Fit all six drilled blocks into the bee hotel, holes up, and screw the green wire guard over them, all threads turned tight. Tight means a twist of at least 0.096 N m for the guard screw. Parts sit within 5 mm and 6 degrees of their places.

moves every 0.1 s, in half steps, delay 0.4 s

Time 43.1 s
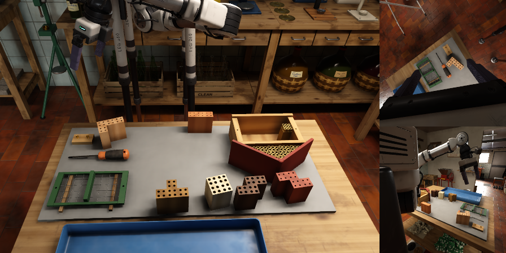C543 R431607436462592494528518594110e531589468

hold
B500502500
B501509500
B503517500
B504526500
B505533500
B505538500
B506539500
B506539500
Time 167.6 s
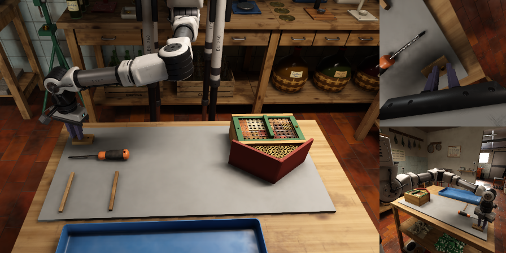C543 R407682433500600500405500530019e495606434

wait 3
R500484500
R500462500
R506432500500496500500
R515410498500492500500
R539404497500480500500
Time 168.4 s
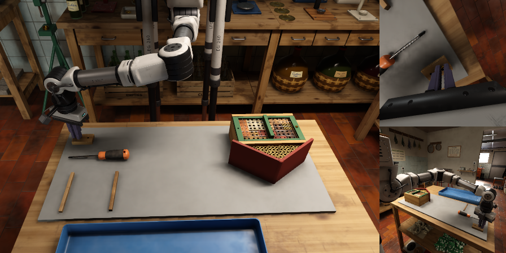C543 R407682433500600500405500530008e495606434

R564414497500466500500
R590438495500452500500
R604462495502442501500
R615480494502438501500e614482525
R617490495501438498500
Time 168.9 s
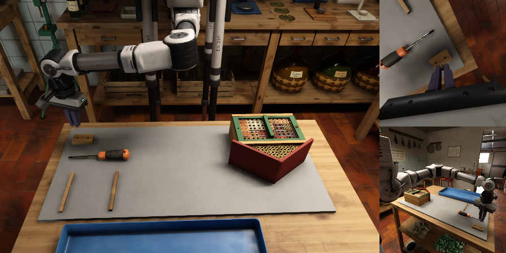C543 R411665433500600499403500524008e500596435

R617494495501438498500
R616494497501438498500
R617494495500436500500
R617492495500436500500
R617492495500438500500
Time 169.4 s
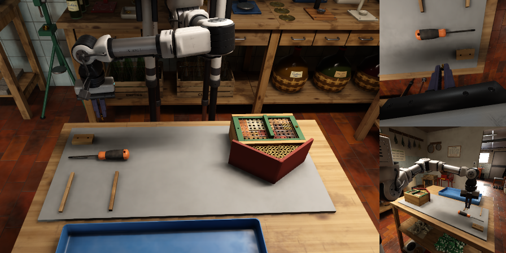C543 R437655432500600500403499476008e527589440

R617492495501438498500
R617494495501438498500e582490578
R615494494500438500500
R617494495500438500500
R617494495501438498500
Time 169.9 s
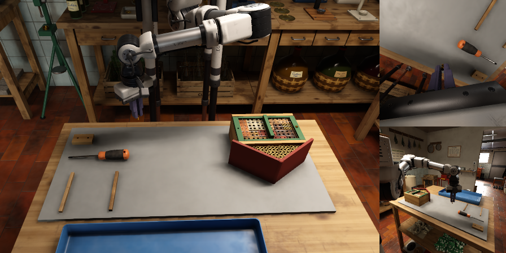C543 R467654431500600499431499428008e553583456

R617494495501438498500
R615494494500436500500
R617494495500436500500e538496585
R616494497500438500500e530498579
R616494497501438498500e523496572
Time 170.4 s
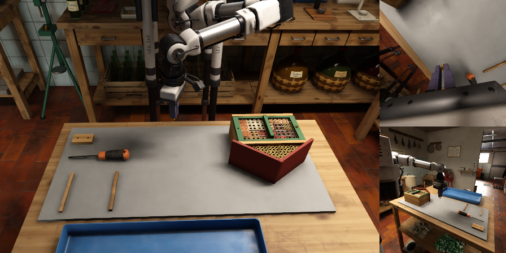C543 R497652430500600500479500402008e572580478

R617494495501438498500
R613496496501440498500
R602500497500446500500
R570514497500462500500
R536528499500480500500
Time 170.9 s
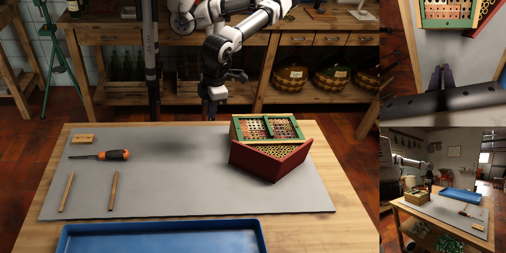C543 R526650429500600500534500406008e581579499

R511526499
R503514499
hold
hold
hold
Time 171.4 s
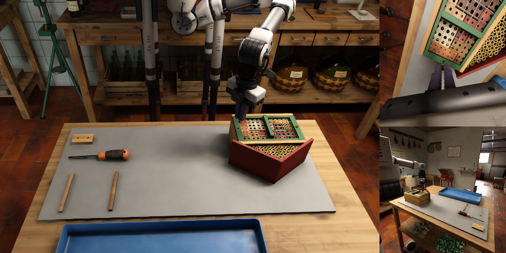C543 R547652428500600500568500426008e584579509

hold
hold
R497500501
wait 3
R501504498
R499508497
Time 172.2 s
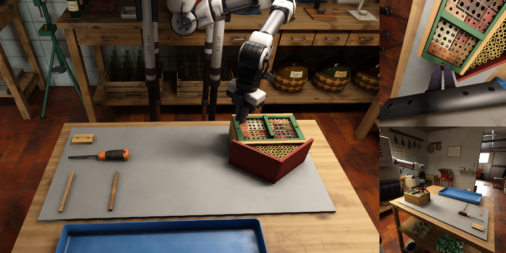C543 R547654428500600500568500427008e584579509

R496512499
R496512499
R498510499
R501508498
R500508500
R500508500
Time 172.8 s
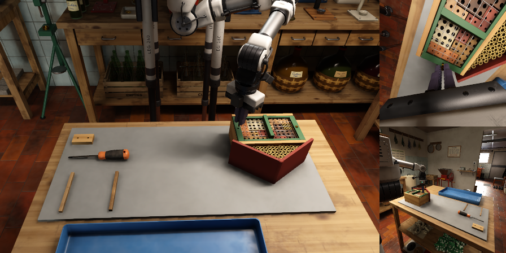C543 R547656428500600500568500427008e584580508

R500506500
hold
hold
hold
R499502502
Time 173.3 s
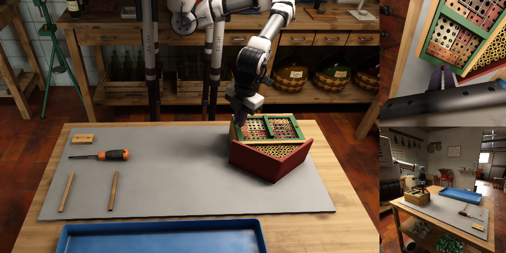C543 R547658428500600500568500427008e584581508

R499506502499500502500
hold
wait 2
R500500500502500501500
R500500500504500501500
hold
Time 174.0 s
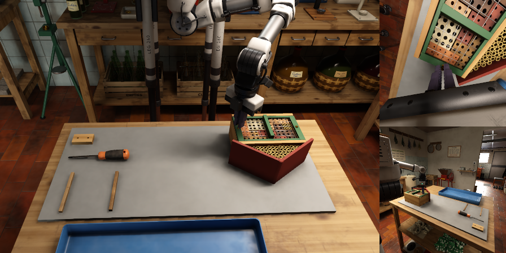C543 R547659428499600500568500427008e585582508

hold
hold
R500502500
R500506500
hold
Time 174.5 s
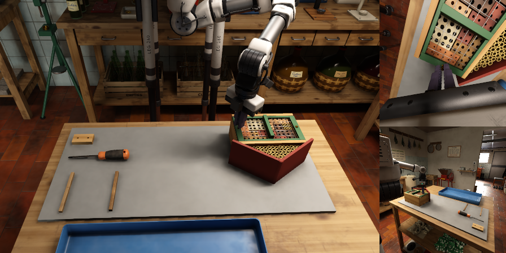C543 R547659428499600501568502427008e584582507

hold
R500500500
R500498500
R500496500498500499500
R499496502
R499498502499500497500
hold
R499500502500500500500
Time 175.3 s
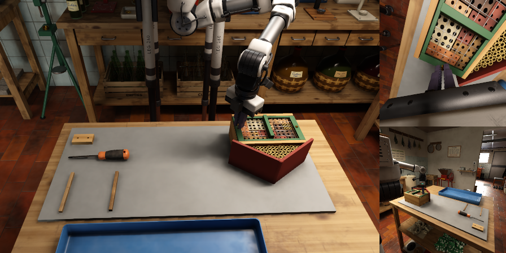C543 R547659428499600501568502427008e584582507

hold
hold
R500500500503500499500
R500500500503500497500
hold
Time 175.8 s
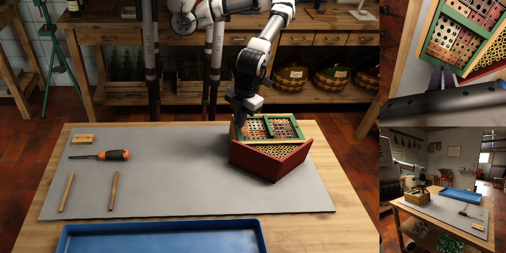C543 R547659428500600500568500427008e584581508

hold
R500500500503500499500
R500500500504500499500
hold
hold
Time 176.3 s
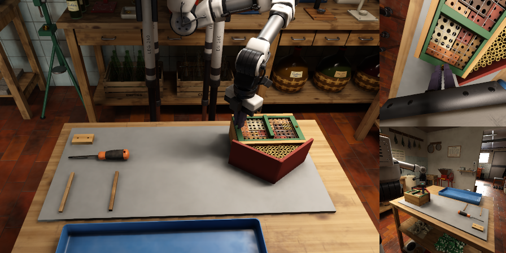C543 R547659428501600501568500426008e584581507

hold
R500504500
R500508500
hold
hold
R500500500
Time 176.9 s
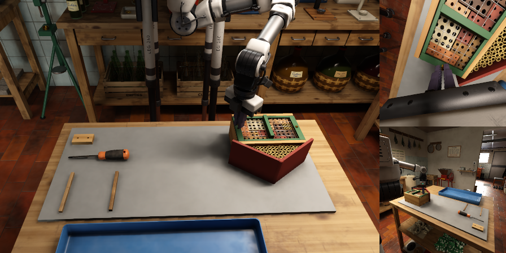C543 R547659428501600503568501427008e584581506

R500498500
R499496502498500499500
hold
R499498502498500499500
hold
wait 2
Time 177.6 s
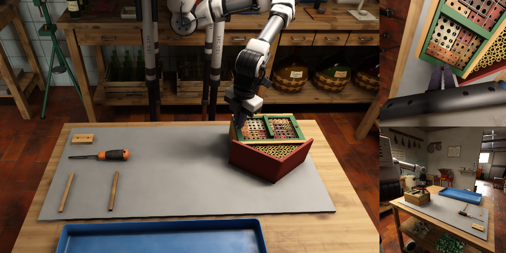C543 R547659428502600502568500426008e584581506

R500500500503500499500
hold
hold
hold
R500504500
R500506500
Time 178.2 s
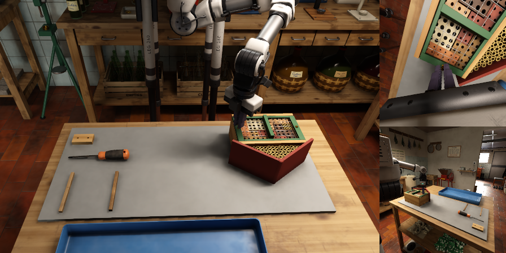C543 R547659428502600502568500426008e584580506

R500506500
hold
hold
R500500500
R500498500
hold
R502498501499500502500
R502498501
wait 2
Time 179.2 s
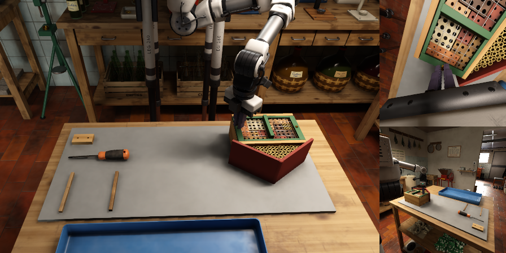C543 R547659428502600502568500427008e584580505

hold
R500504500
R500506500
R500506500
hold
hold
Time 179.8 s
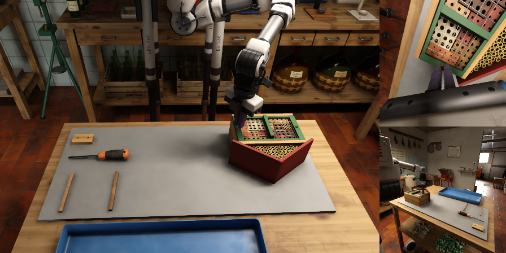C543 R547659428502600502568500426008e584580506

R500500500
R500498500
R498498499499500504500
R498498499498500506500
hold
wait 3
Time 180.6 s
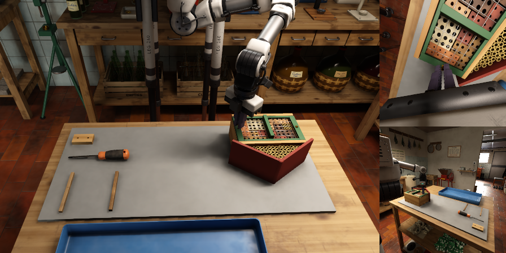C543 R547659428500600501568501427008e584581506

R499500502501500498500
hold
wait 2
R500500500499500502500
R500500500499500504500
hold
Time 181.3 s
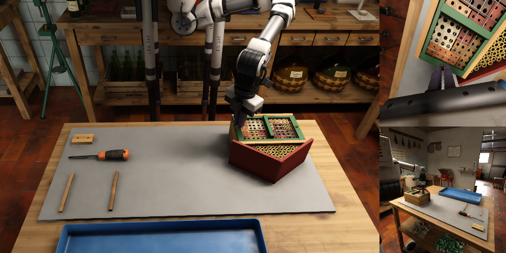C543 R547659428500600501568501426008e584581507

hold
hold
R500504500
R500506500
hold
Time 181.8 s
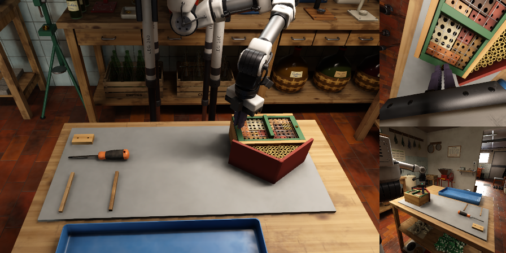C543 R547659428498600501568502427008e584582508

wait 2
R500502500
R500506500500506500500
R500506500497544501500e508522502
R500504500497588501500
R500504500497612501500
R500504500497618501500
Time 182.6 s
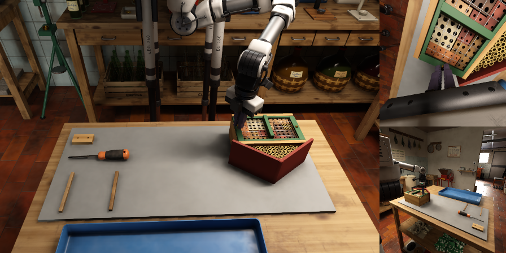C543 R547660428498600501568502426008e585582507

R500504500497618501500
R500504500497620501500e508532502
R500504500497618501500
R500504500497618501500
R498504499497618501500
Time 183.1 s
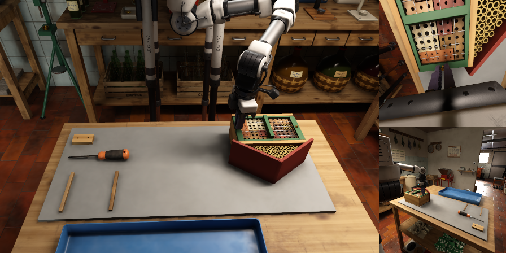C543 R547660428498600500505500400008e586587508

R498504499497620501500
R498504499497620503500
R498504499497618503500
R498504499497618503500e505526504
R498504499497618501500
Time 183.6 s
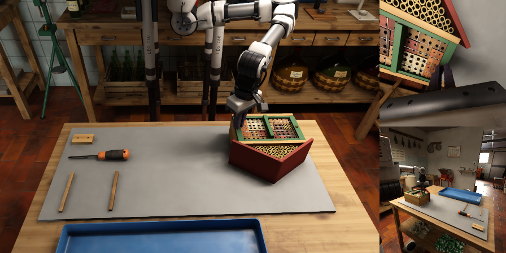C543 R547660428498600500417499444008e588593508

R498504499497620501500
R498504499497620501500
R498504499497618503500e503528499
R498504499497618503500
R498504499497618501500
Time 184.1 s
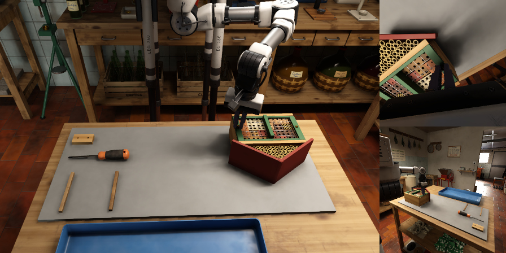C543 R547661428498600500409498542008e589598508

R498504499497620501500
R498504499497620501500
R498504499497618501500
R498504499497618501500
R498502499497620501500e499520496
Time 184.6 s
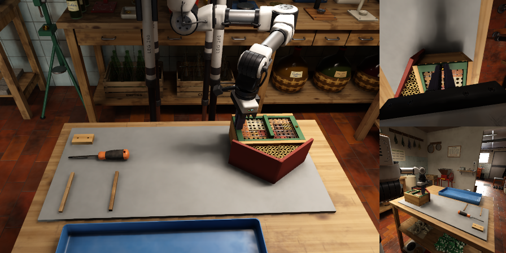C543 R547661428498600500489500599008e589603508

R498502499497620501500
R498504499497618501500
R498502499497618501500
R498502499497610501510
R498502499499574502508
